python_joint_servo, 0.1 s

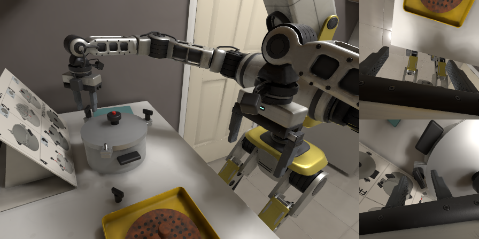R joints 100 45 -101 54 -82 91 -40, 558 -396 166, 0 0 -100, -75 66 0, 45. L joints 105 42 -77 123 -68 102 -95, 320 130 254, 0 0 -100, 0 -100 0, 110. Torso joints 324. Base. Camera 638 317 501, -49 -72 -49, -85 52 7
right.servo_j([1.754, 0.787, -1.763, 0.947, -1.428, 1.596, -0.702])
right.gripper.move(0.045)
left.servo_j([1.836, 0.732, -1.350, 2.144, -1.182, 1.788, -1.665])
left.gripper.move(0.110)
torso.move(0.324)
base.move(0.000, 0.000, 0.000)

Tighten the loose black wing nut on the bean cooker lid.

right.servo_j([1.755, 0.791, -1.763, 0.952, -1.429, 1.597, -0.702])
